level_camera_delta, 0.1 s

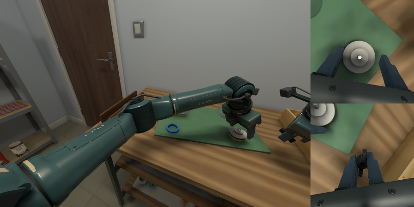R 434 284 285, 18 91 37, 82 -35 46, 17. L 340 319 353, 46 88 14, 30 0 -95, 66. Base. Camera 1197, 0 50 87, 100 0 0

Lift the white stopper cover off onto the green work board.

R500500500500500500491 L500500501500500500500
